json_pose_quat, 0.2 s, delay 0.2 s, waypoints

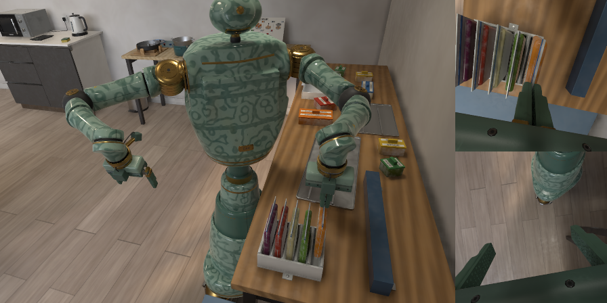R 295 -398 1094, -31 14 -94, 42 91 0, 110. L 552 113 1110, -8 4 -100, 49 87 0, 2. Base. Camera 1111 -244 1702, -82 15 -55, 21 98 -6
{"right": {"position": [0.295, -0.398, 1.094], "rotation": [0.172, -0.213, -0.961, -0.037], "gripper": 0.110}, "left": {"position": [0.552, 0.113, 1.110], "rotation": [0.044, -0.256, -0.966, -0.011], "gripper": 0.002}, "base": [0.000, 0.000, 0.000]}

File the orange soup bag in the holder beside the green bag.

{"right": {"position": [0.294, -0.397, 1.094], "rotation": [0.169, -0.211, -0.962, -0.039]}, "left": {"position": [0.552, 0.113, 1.088], "rotation": [0.044, -0.255, -0.966, -0.013], "gripper": 0.000}}
